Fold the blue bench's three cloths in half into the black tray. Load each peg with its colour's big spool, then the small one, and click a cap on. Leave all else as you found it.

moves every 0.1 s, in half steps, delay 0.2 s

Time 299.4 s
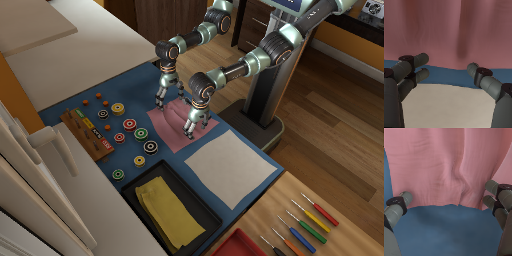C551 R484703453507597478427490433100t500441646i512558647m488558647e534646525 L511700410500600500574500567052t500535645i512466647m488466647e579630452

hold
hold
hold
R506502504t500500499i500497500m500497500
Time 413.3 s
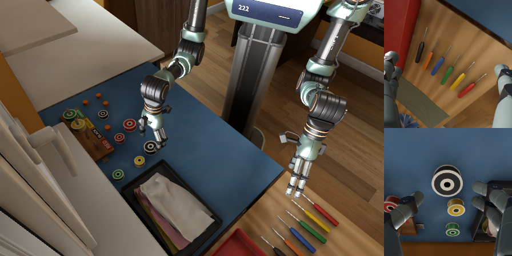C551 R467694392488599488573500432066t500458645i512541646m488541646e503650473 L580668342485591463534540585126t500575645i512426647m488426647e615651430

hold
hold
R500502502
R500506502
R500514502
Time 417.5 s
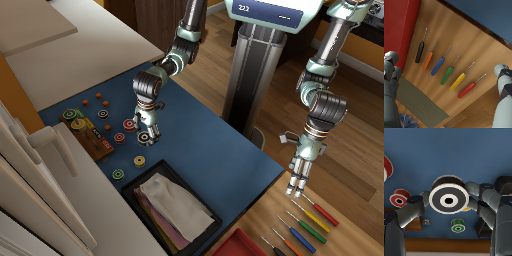C551 R461691395490599487577500436043t500470645i512530646m488530646e497650475 L580668342485592463534540585126t500575645i512426647m488426647e615651430

R439480522502486498500
R439482520502486498500
R443486520502486500500
R445488521500486500500
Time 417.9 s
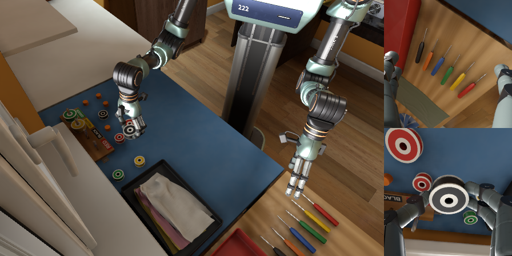C551 R447687399492599488583500444043t500470645i512530646m488530646e483647478 L580668342485591463534540585126t500575645i512426647m488426647e615651430

R443490520500488500500
R441488520500488500500
R443490518500486500500
R443492516498486502500
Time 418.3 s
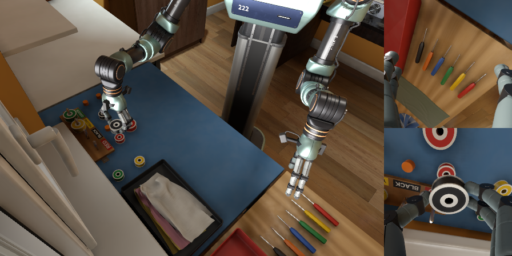C551 R434685403494599488588500453043t500470645i512530646m488530646e472642481 L580668342485591463534540585126t500575645i512426647m488426647e615651430

R445492515500488502500
R447494509500488500500
R452496503498488500500
R452498499498488502500
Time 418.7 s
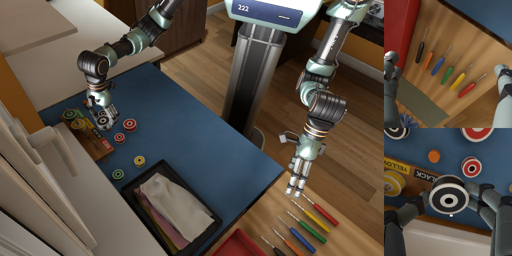C551 R422683406495599487592500462043t500470645i512530646m488530646e463636484 L580668342485591463534540585126t500575645i512426647m488426647e615651430

R452496495498488502500
R454498491496490502500
R463500490496492504500
R475500488
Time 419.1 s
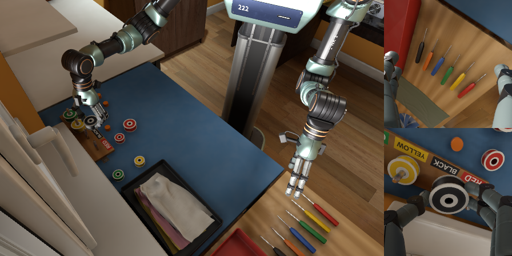C551 R411684405496599485596499470043t500470645i512530646m488530646e459632480 L580668342485591463534540585126t500575645i512426647m488426647e615651430

R485500489
R492502494
R498500498
R500498500
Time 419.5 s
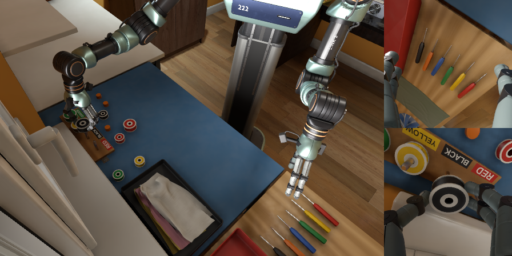C551 R405684403495599484596500473043t500470645i512530646m488530646e457629475 L580668342485591463534540585126t500575645i512426647m488426647e615651430

hold
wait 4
R504496500
hold
hold
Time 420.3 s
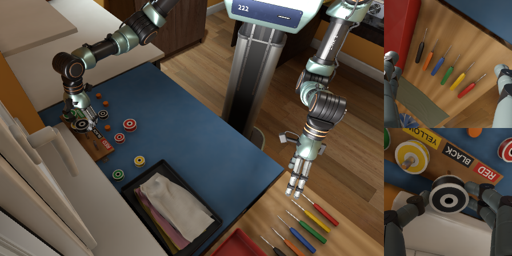C551 R405685402495599484596501473043t500470645i512530646m488530646e457629475 L580668342485592463534540585126t500575645i512426647m488426647e615651430

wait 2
R502498502
R502502502
R502504502
R502504502
R502504502
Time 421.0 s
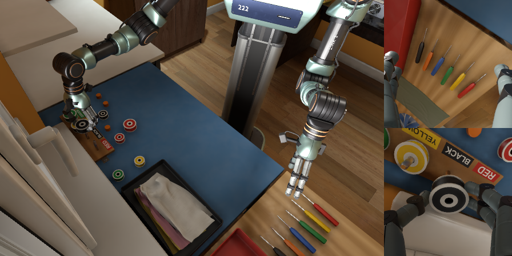C551 R405685402495599484596501473043t500470645i512530646m488530646e458629475 L580668342485592463534540585126t500575645i512426647m488426647e615651430

R504504500
R504504500
R502504502
R502504502
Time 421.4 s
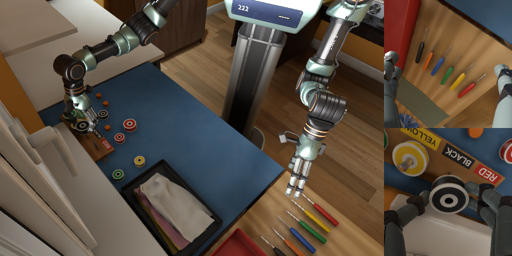C551 R405687402495599484596500473043t500470645i512530646m488530646e458629474 L580668342485592463534540585126t500575645i512426647m488426647e615651430

hold
R502500500
hold
hold
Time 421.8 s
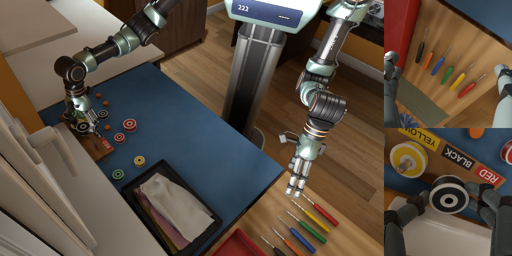C551 R405688402495599484596500473043t500470645i512530646m488530646e458629474 L580668342485592463534540585126t500575645i512426647m488426647e615651430

hold
R502502502
R502508502
R504516502
R504520500
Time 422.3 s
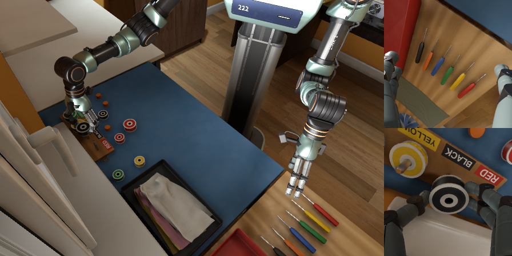C551 R405689402495599484596501473043t500470645i512530646m488530646e458629474 L580668342485592463534540585126t500575645i512426647m488426647e615651430

R502526502
R502524502
R502526502
R502524500
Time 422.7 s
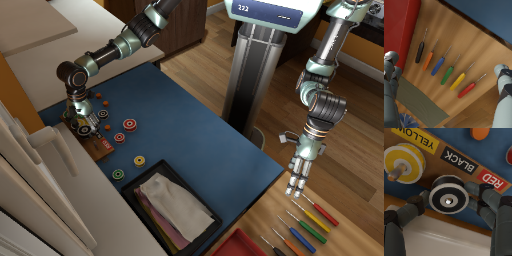C551 R405694402495599484596500473043t500470645i512530646m488530646e459630473 L580668342485592463534540585126t500575645i512426647m488426647e615651430

R504518500
R504510502
R502504502
hold
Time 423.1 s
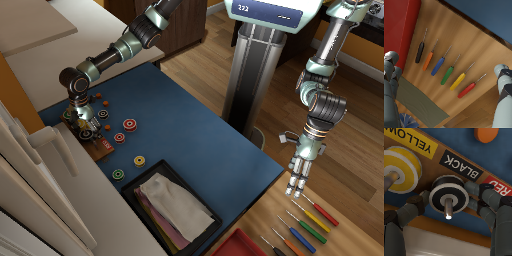C551 R405700402495599484596500473043t500469645i512530646m488530646e460630471 L580668342485592463534540585126t500575645i512426647m488426647e615651430

hold
hold
Rt500508499i500493499m500493499
Rt500499500i500499500m500499500
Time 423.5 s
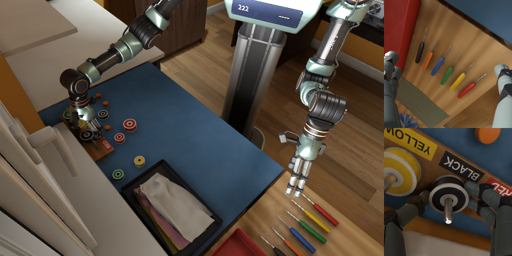C551 R405701402495599484596500473043t500469645i512530646m488530646e461630471 L580668342485591463534540585126t500575645i512426647m488426647e615651430

Rt500499500i500502500m500502500
Rt500498500i500503500m500503500
Rt500497500i500504500m500504500
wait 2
Ri500502500m500502500
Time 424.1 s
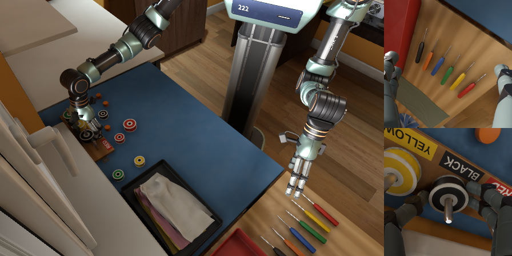C551 R405701402495599484596501473051t500465645i512534646m488534647e461630471 L580668342485592463534540585126t500575645i512426647m488426647e615651430

Rt500499500
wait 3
R502490502t500495500i500505500m500505500
R502482502
R502470502
R504458500
R506450502
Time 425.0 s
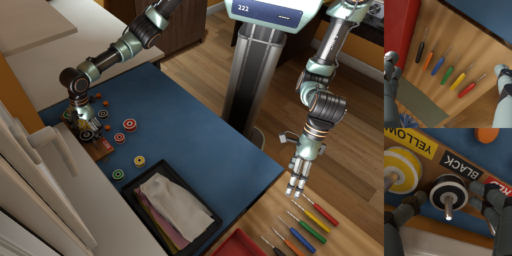C551 R405699402495599484596501473060t500461645i512538646m488538647e460630471 L580668342485592463534540585126t500575645i512426647m488426647e615651430

R510450505
R515458509
R525470514500500498500
R539482518
